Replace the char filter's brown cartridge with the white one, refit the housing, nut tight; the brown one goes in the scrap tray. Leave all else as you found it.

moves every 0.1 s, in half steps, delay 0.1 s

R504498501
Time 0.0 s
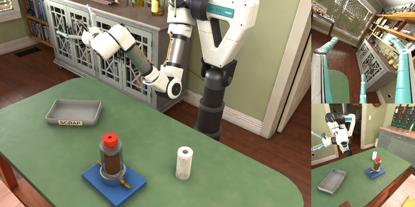C534 R419604543450507586586496551175t500404700i583548700m417548700e517659514

R508490496506506502500t500506500i495497500m505497500
R515480489515516504500t500512500i490494500m510494500
R521468478523526507500t500512500i490494500m510494500
R526462472529532509500t500511500i491495500m509495500
R530458471534534513500t500511500i490495500m510495500
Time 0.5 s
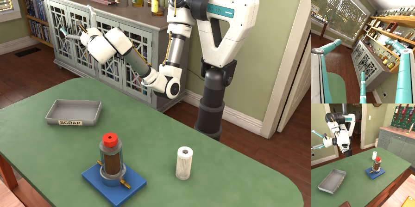C534 R422600541458499591591494542154t500417700i572542700m428542700e515658513

R532456472535534514500t500511500i491495500m509495500
R532456472537532515500t500511500i491495500m509495500
R532456472540530515500t500511500i491494500m509494500
R536456470538528517500t500511500i491494500m509494500
R537454469540526518500t500511500i490494500m510494500e463502529
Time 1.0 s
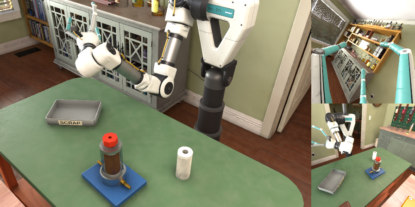C534 R430588535484467593599496516115t500438700i556532700m444532700e507657514

R540454466538524520500t500511500i490495500m510495500
R542452463540524521500t500511500i490495500m510495500
R546452458540522524500t500512500i490494500m510494500
R550450451542520525500t500502500i498499500m502499500
R554448443540516527500t500513498i483490498m517490498
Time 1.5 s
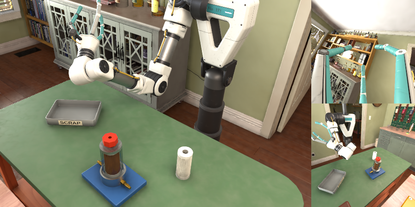C534 R440577525506441581599510500082t500454700i542524700m458524700e500657520

R557448436541514529500t500502500i498499500m502499500
R562450424538512532500t500510499i489494499m511494499e459492520
R565454414537512534500t500496501i504503501m495502501e454486514
R566462404534512537500
R566470398533512538500m495503500
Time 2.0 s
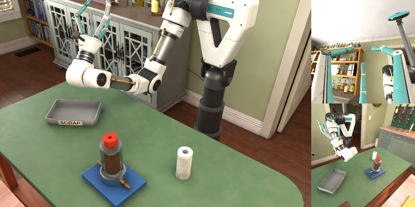C534 R454566508528426561594533497071t500458700i535521700m464520700e493655523

R561484392533512538500i502501500
R559494387534514537500
R553508385535516535500
R549522384537518531500
R542534383538518530500
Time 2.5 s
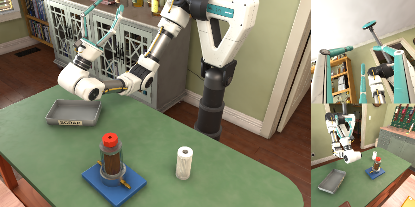C534 R467565482553424538582557499074t500457700i537522700m462522699e484650521

R537546382538520527500
R532554383539520528500e462474502
R526560386539520528500e460470500
R518562395537520531500e456464499
R512560405532520533500
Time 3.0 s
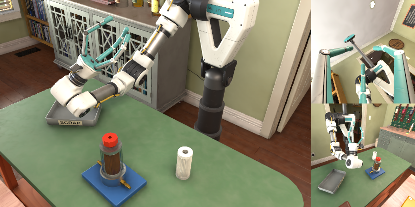C534 R474577455570430509570571507074t500457700i537522700m462522699e478644520

R507556417529520537500
R504548430527520539500
R502542442525520542500
R500536450523518544500
R501530456522518545500
